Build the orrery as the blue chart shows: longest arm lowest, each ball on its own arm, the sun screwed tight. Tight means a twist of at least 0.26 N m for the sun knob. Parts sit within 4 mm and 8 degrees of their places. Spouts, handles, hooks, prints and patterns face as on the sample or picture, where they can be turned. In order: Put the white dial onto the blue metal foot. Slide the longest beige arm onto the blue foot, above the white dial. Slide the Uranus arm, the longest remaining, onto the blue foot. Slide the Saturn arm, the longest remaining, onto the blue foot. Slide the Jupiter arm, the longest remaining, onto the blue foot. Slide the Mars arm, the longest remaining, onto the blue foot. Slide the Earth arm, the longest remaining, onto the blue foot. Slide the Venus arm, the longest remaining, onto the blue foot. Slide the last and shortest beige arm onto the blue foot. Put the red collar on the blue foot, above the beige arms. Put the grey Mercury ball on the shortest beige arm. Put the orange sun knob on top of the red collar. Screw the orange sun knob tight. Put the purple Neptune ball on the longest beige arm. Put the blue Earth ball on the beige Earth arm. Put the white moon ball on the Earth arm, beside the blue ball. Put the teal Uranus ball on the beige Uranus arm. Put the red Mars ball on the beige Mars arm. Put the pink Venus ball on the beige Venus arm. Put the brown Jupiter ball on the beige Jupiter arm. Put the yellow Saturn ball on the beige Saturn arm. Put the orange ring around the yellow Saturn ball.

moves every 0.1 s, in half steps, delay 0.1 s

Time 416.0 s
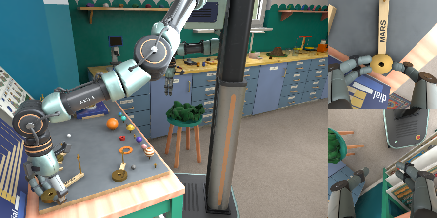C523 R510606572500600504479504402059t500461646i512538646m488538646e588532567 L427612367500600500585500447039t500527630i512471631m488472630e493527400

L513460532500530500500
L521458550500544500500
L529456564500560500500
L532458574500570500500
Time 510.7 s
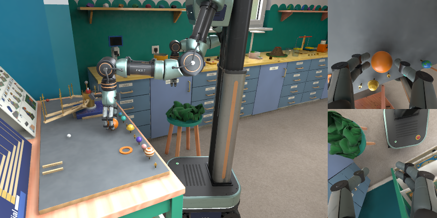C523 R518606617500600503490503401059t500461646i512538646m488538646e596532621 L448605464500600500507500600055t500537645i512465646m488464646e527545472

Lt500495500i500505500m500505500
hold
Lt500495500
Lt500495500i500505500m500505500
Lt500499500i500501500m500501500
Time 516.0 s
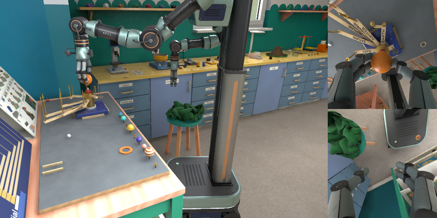C523 R518606617500600503490503401059t500461646i512538646m488538646e596532621 L410571511500600500507500600040t500529645i512472646m488471647e489524506

L503518502
L502516501
L502514501
L503514499
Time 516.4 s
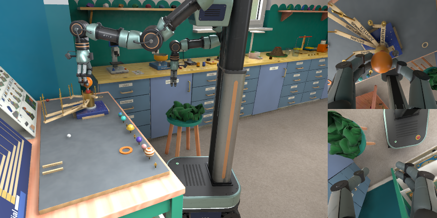C523 R518606617500600503490503401059t500461646i512538646m488538646e596532621 L410575512500600500507500600040t500529645i512472647m488471647e489524506

hold
hold
L504504498500522500500t500491498i500506499m500506499
L504504498500548500500
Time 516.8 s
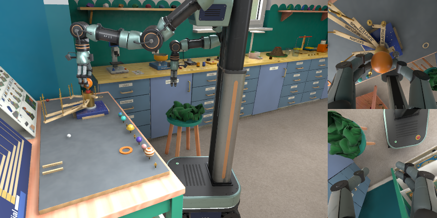C523 R518606617500600503490503401059t500461646i512538646m488538646e596532621 L410576512500600500512500599040t500529645i512472647m488471646e489524506

L505504499500578500500t500492498
L505504499500602500500
L507504497498612499500
L505504496498614499500
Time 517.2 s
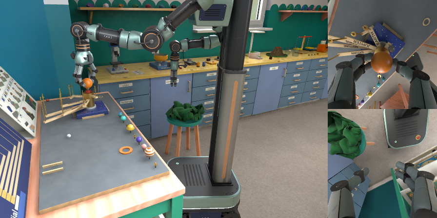C523 R518606617500600503490503401059t500461646i512538646m488538646e596532621 L410576512499600500568500573040t500529645i512472647m488471646e490525507

L505504496500616500500
L505504496500612500500t500491498i500507498m500507498
L505504496500594500500t500490498
L505504496498568499500t500493499i500505499m500505499
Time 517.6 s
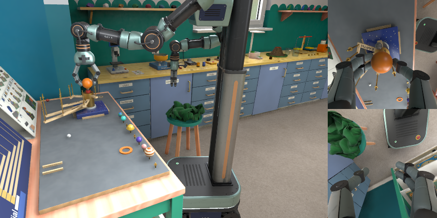C523 R518606617500600503490503401059t500461646i512538646m488538646e596532621 L411576512499600500599501514040t500529645i512472646m488471646e490525506

L503502495498540499500t500498500i500502500m500502500
Lt500501500i500499500m500499500
Lt500502500i500498500m500498500
Lt500503500i500497500m500497500
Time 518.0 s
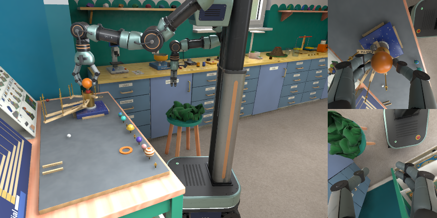C523 R518606618500600503490503401059t500461646i512538646m488538646e596532621 L411576512500600500599500490043t500530646i512471646m488470646e490525507

Lt500503500i500497500m500497500
L503498499
Lt500502500i500498500
L502496501
L502488501
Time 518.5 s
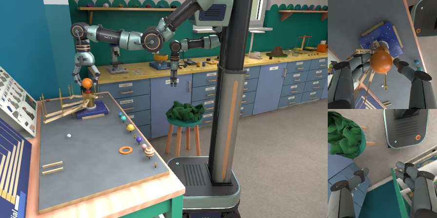C523 R518606617500600503490503401059t500461646i512538646m488538646e596532621 L411577511500600500599500490049t500534645i512467646m488467646e490525506

L502480501
L503476499
L503476499
L503484499
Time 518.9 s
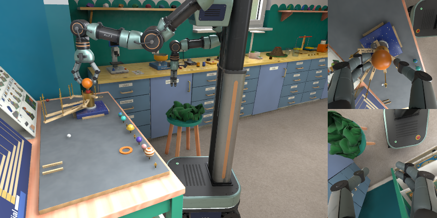C523 R518606617500600503490503401059t500461646i512538646m488538646e596532621 L411573511500600500599500490050t500534645i512467646m488467646e490525507

hold
hold
L501498498501478498500t500496500i500504500m500504500
L501496498502450501500t500493499i500505500m500505500
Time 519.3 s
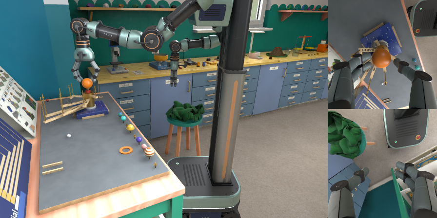C523 R518606617500600503490503401059t500461646i512538646m488538646e596532621 L411572511500600500600500491050t500534645i512467646m488467646e490525507

L501494498500418500500t500497500i500503500m500502500
L502496501500398500500t500492498i500506499m500506499
L501496503500386500500t500501500i500501500m500501500
L502496501500384500500
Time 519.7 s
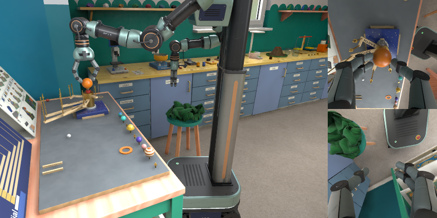C523 R518606617500600503490503401059t500461646i512538646m488538646e596532621 L411571511500600500587500549037t500527644i512473646m488473646e489524507

L500496500500382500500m500498501
L500496500500380500500
L500496500500382500500i500499500
L501496498500380500500
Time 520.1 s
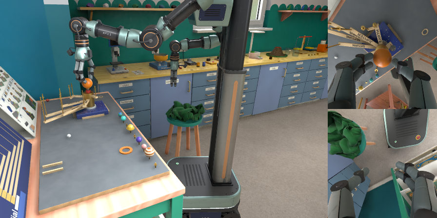C523 R518606617500600503490503401059t500461646i512538646m488538646e596532621 L410571512500600500513500599041t500530645i512472646m488471647e489524507

L501496498499382502500
L501496498499384502500
L500496500500384500500
L499496497502386501500
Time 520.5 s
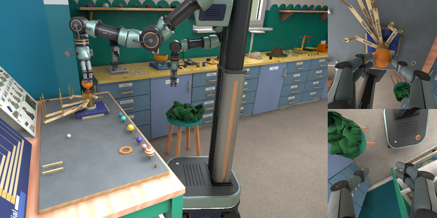C523 R518606617500600503490503401059t500461646i512538646m488538646e596532621 L410571511500600500436500577042t500530645i512471646m488471647e489524507

L501496498500404500500
L501498498500428500500t500497500i500504500m500505499
L503496499500462500500t500496500i500505500m500505499
Lm500505500
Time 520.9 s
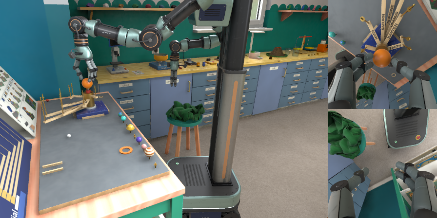C523 R518606617500600503490503401059t500461646i512538646m488538646e596532621 L410570511500600500406500535036t500528645i512474646m488474646e488523506

L503498499t500496500i500504500m500503500
L500498500500500500500
Lt500490497i500508498m500508498
L503498499500504500500t500498500i500502500m500502500
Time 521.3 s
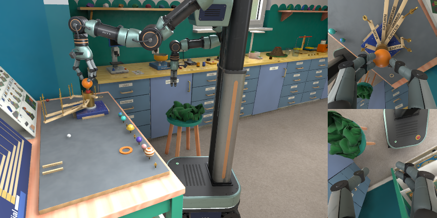C523 R518606617500600503490503401059t500461646i512538646m488538646e596532621 L410570511500600500406500534027t500522644i512479646m488477646e488523506

L503498499500524500500t500498499i500502499m500504499
L502498501500550500500t500504502i500497501m500500501
L502500501500584500500
L503500499500610500500m500499501
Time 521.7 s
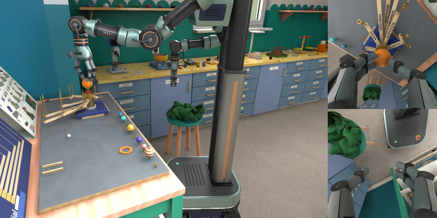C523 R518606617500600503490503401059t500461646i512538646m488538646e596532621 L410570511500600500422500563028t500523645i512478646m488478647e488523506

L504500500500620500500t500501500i500499500
L504498500502624501500
L504498500502626501500t500499500
L504498498500626500500
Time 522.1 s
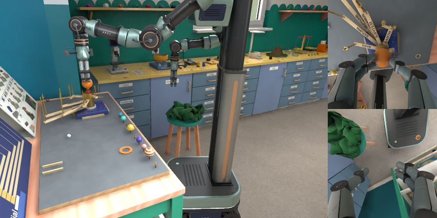C523 R518606617500600503490503401059t500461646i512538646m488538646e596532621 L410570512500600500487500599030t500524645i512477646m488477647e489524507

L503498499499620502500
L503498499500618500500
L504498498500618500500
L502498497500618500500
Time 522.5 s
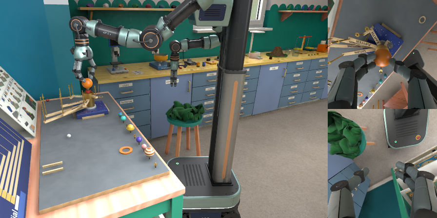C523 R518606617500600503490503401059t500461646i512538646m488538646e596532621 L410570512500600500566500575029t500524646i512477646m488477647e489524507

L502498497500618500500
L502498497500618500500
L502498497500620500500
L503500499500624500500
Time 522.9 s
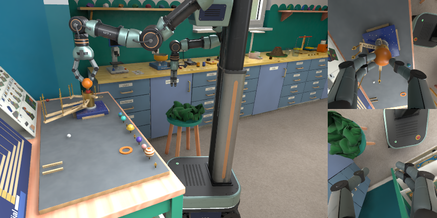C523 R518606617500600503490503401059t500461646i512538646m488538646e596532621 L411570511500600500600500491029t500524646i512477646m488477647e489524506

L503498499500624500500
L503498499500624500500
L501498498500626500500i500502500
L501500498500626500500m500500499
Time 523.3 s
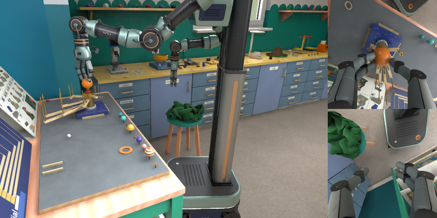C523 R518606617500600503490503401059t500461646i512538646m488538646e596532621 L410570511500600500557500418030t500524646i512476647m488477647e489524506

L501500498500624500500
L501498498500626500500m500501499
L501498498500624500500i500503500
L501498498500624500500
